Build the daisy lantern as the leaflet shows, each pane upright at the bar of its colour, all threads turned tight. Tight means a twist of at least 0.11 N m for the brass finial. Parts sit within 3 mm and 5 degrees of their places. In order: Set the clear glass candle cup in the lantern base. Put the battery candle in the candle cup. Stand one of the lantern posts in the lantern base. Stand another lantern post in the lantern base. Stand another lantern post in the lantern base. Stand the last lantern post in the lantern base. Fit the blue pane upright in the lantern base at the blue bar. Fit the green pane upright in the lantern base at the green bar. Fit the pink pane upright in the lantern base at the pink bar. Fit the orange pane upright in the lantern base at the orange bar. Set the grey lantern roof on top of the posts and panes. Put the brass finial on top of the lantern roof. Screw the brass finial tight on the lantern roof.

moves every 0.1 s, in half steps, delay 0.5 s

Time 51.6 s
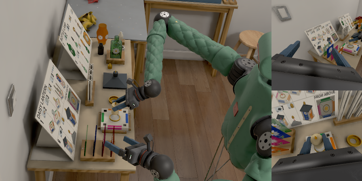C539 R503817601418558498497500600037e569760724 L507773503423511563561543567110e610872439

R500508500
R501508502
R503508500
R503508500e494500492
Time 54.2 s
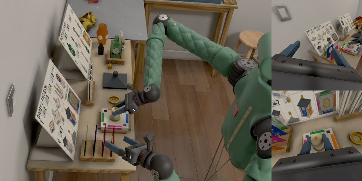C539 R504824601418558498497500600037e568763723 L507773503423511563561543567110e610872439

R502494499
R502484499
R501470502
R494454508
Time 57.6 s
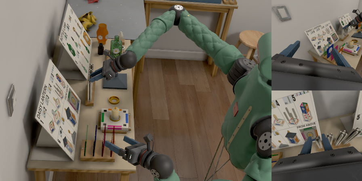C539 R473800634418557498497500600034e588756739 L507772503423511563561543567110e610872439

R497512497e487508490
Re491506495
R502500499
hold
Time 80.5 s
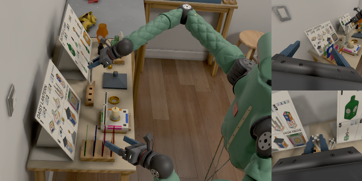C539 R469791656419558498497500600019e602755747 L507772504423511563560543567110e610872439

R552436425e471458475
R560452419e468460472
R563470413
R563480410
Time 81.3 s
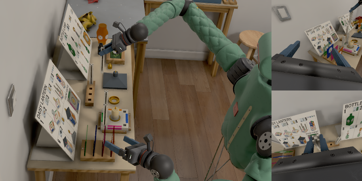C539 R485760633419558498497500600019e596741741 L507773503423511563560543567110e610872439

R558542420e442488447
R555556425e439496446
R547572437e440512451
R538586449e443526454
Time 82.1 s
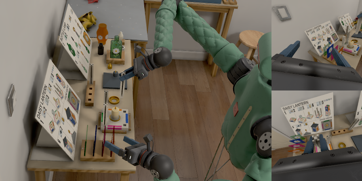C539 R512773595419558498497500600019e573732720 L507773503423511563560543567110e610872439

R504554499e484536493
R503530500e491522495
R503512500
hold
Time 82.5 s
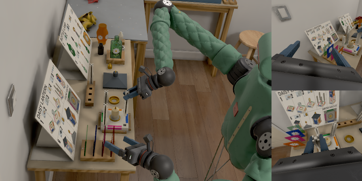C539 R516794589419558498497500600019e564740714 L507773503423511563561543567110e610872439

hold
hold
hold
hold
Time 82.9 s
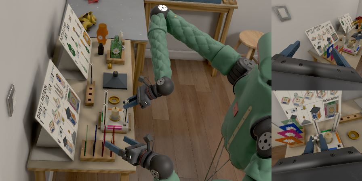C539 R516803589419558498497500600019e562744713 L507773503423511563561543567110e610872439

hold
R503498503
hold
R501498502
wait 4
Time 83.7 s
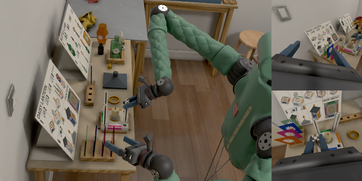C539 R516803589419558498497500600019e562745713 L507773503423511563561543567110e610872439

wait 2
R503500500
R503504500
R503506500
R500506500
R500506500
R503508500
R503508500
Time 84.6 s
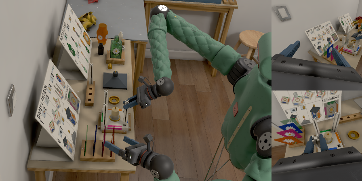C539 R516803589419558498497500600019e562745713 L507773503423511563561543567110e610872439

R501508502500500500500
R501506502
R503506500
R503506500
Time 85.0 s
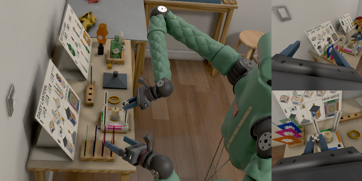C539 R516805589419558498497500600019e562747713 L507773503423511563561543567110e610872439

R503508500
R503508500
R503504500
R503500500
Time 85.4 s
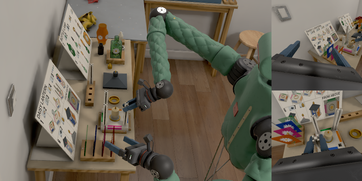C539 R516807589419558498497500600019e561748713 L507773503423511563561543567110e610872439

hold
hold
R501500502500500500513
Re499500498
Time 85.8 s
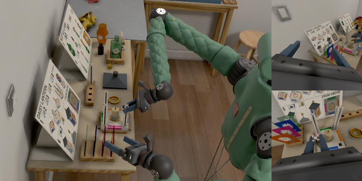C539 R516809589419558498497500600019e561749713 L507773503423511563561543567110e610872439

hold
hold
hold
hold
hold
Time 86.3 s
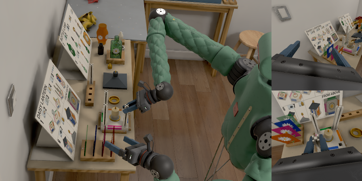C539 R516810589419558498497500600025e561750713 L507773503423511563561543567110e610872439

R503482500
R503462500
R501438502e512468505
R496424508e521460516
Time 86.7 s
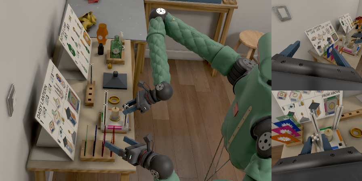C539 R516810589419558498497500600032e561749713 L507773503423511563561543567110e610872439

R484430534e539476538
R469448563e556496557
R456468584e568512571
R452486592e569524570
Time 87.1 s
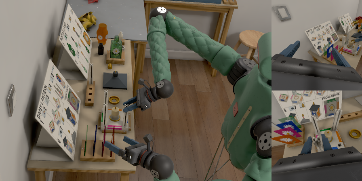C539 R516805589419558498497500600032e561747713 L507773503423511563561543567110e610872439

R450498596500500500500e569532567
R450504596e568534563
R449508595e562534552
R451508594e557530543
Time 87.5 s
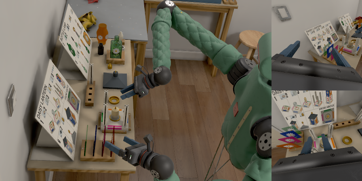C539 R511792598419558498497500600032e571741721 L507773503423511563561543567110e610872439

R451510594e553530539
R449508595e550528534
R450508596e544526528
R451508594e542518525
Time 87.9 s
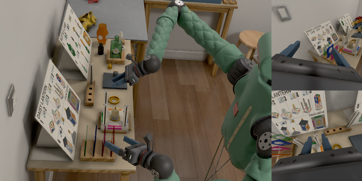C539 R498793622419558498497500600032e590748739 L507773503423511563561543567110e610872439

R452510590
R452508590
R457506583
R467504567
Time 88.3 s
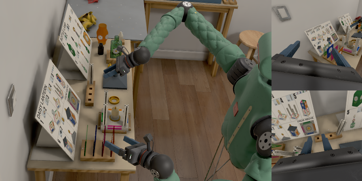C539 R488795640419558498497500600032e600753746 L507772504423511563561543567110e610872439

R478502545e500502500
R488498526e495496497
R493496511
hold
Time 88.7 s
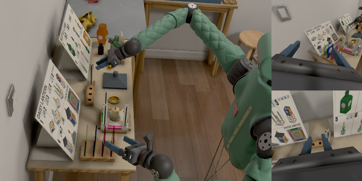C539 R476798662419558498497500600032e611758752 L507772504423511563561543567110e610872439

hold
hold
hold
hold
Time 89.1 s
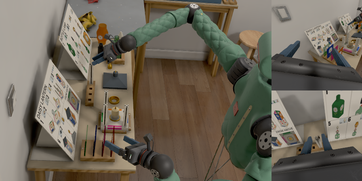C539 R472799670419558498497500600032e613759753 L507773504423511563560543567110e610871439

R503496497
R503496495
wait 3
R500502497
R495510497
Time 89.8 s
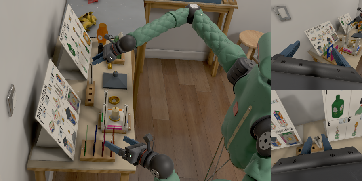C539 R472799670419558498497500600032e613759753 L507773504423511563561543567110e610872439

R489524496
R486532496
R486534496
R489530496
R493520495
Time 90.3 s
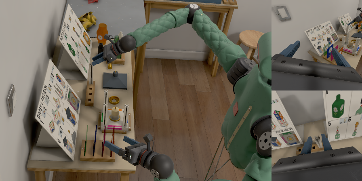C539 R472799669419558498497500600032e613759753 L507772504423511563561543567110e610872439

R497510497
R500500497
hold
R502496499
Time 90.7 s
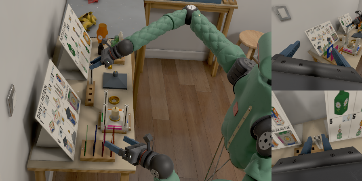C539 R469807669419558498497500600032e609761751 L507773504423511563561543567110e610872439

R502496499500500500468
hold
hold
hold
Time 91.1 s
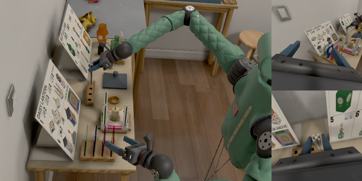C539 R468810668419558498497500600032e608761751 L507772504423511563561543567110e610872439

hold
hold
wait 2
R502482499e489490493
R503466497e493484495
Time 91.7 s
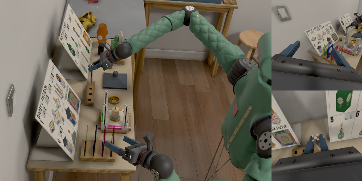C539 R468810668419558498497500600019e608761751 L507773504423511563561543567110e610872439

R503450495500498500500
R508444491500494500500
R518452477500484500500
R529464463500474500500
R537478454500468500500
R538490452500464500500e511498504
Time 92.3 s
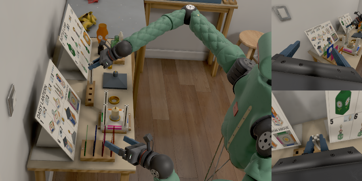C539 R468806668419558498497500600019e608760751 L507773504423511563561543567110e610872439

R538496449500462500500e512494505
R540496448500464500500
R543496448500464500500
R541496450500462500500
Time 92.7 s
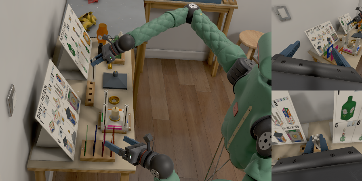C539 R472797662420559486483500599019e611758752 L507772504423511563561543567110e610872439

R544496450500462500500
R544496450500462500500
R544496450500462500500
R543496451500464500500
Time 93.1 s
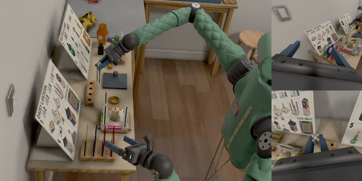C539 R480797652427559466457500590019e615758754 L507773504423511563561543567110e610872439

R544496450500464500500e485496494
R544496450500462500500
R544496450500462500500
R545498451499462498500
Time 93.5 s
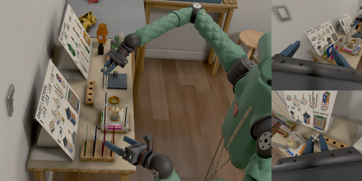C539 R490797640441559445431500573019e617759755 L507772504423511563561543567110e610872439

R547494453497462500500
R547494453498462501500
R545496454500464500500
R545496454500464500500
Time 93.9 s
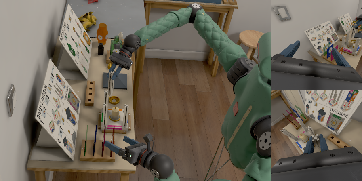C539 R498796631456559432416500554019e616759754 L507772503423511563561543567110e610872439

R545498457500464500500e462498482
R542504460500466500500
R534512469500474500500
R525524477500480500500
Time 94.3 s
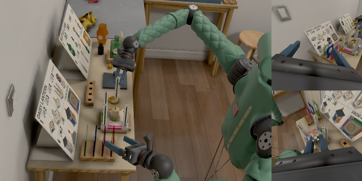C539 R509796620479558421403500526019e610761752 L507772504423511563561543567110e610872439

R515522487
R506520495
R503510500
R502502499
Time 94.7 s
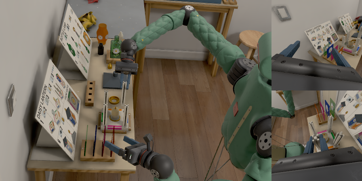C539 R517797612497558419400500504019e606761750 L507773503423511563561543567110e610872439

hold
hold
hold
hold
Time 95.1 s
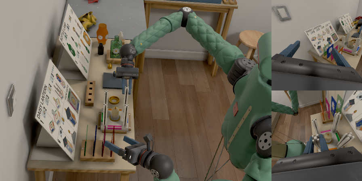C539 R519803611502558418400500498019e603763749 L507772504423511563561543567110e610872439

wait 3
R503500500503500500500
R503502500
R502504499
R502506499
R502508499
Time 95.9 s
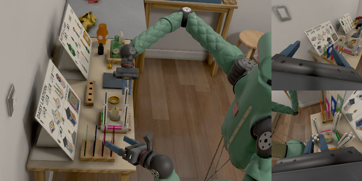C539 R519803610502558418400500498019e603763749 L507773504423511563561543567110e610872439

R502506499
R502506499
R502506499
R502506499
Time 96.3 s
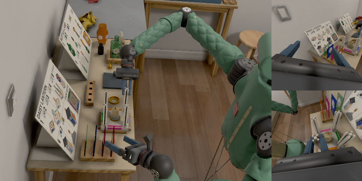C539 R519804611502559419400500498019e603763748 L507773504423511563561543567110e610872439

R502506499
R503508497
R503506497
R502506499
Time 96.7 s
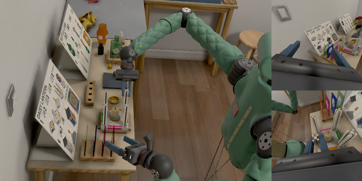C539 R519806611502559419400500498019e602764748 L507773504423511563561543567110e610872439

R502504499
R502502499
hold
hold
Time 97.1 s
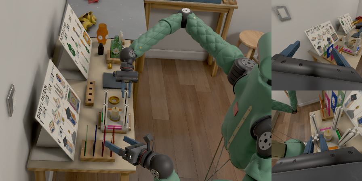C539 R519808611502559419400500498019e602764748 L507773504423511563561543567110e610872439

R502498499500500500513
hold
R503498497
hold
hold
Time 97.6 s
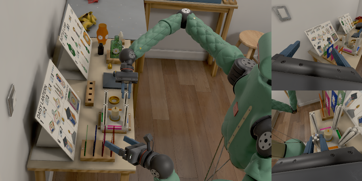C539 R519809611502559419400500498019e602765748 L507772504423511563561543567110e610872439

hold
R502480499
R502464499e493484495
R499448493
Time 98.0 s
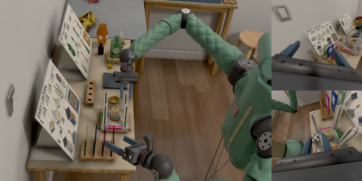C539 R519810611502558419400500498032e602765748 L507773504423511563561543567110e610872439

R493442480501500502490
R477452451
R461468423
R450482406e402480436
R450492403498500501500e405478431
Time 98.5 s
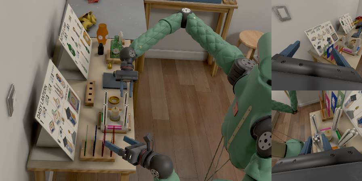C539 R519806611502558419400500498032e603763748 L507773504423511563561543567110e610872439

R450496401
R450498401500500503500
R448496400
R448500400e414490410
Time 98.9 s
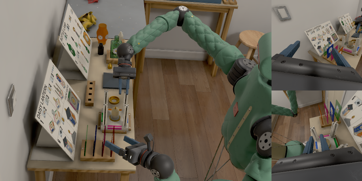C539 R512796599502559419400500498022e588757739 L507773503423511563560543567110e610872439

R449504402500502503500
R452506405
R459518417
R467526436
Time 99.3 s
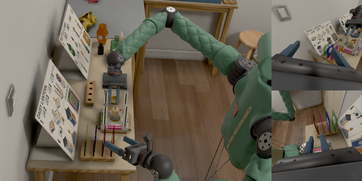C539 R501796577502559419400499497022e569754723 L507773504423511563561543567110e610872439

R480526464
R493522485
R502510499
R501502502
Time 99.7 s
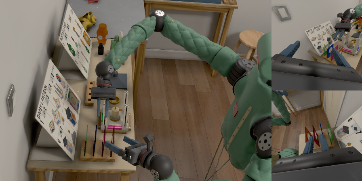C539 R490797559501559419400498497022e558752709 L507773503423511563560543567110e610872439

hold
hold
hold
hold
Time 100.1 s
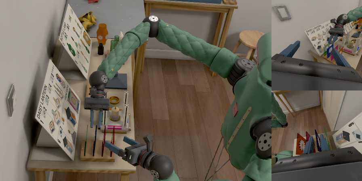C539 R485804549501559419400498498022e551755701 L507773503423511563561543567110e610872438

R503496503
R502496506
hold
hold
hold
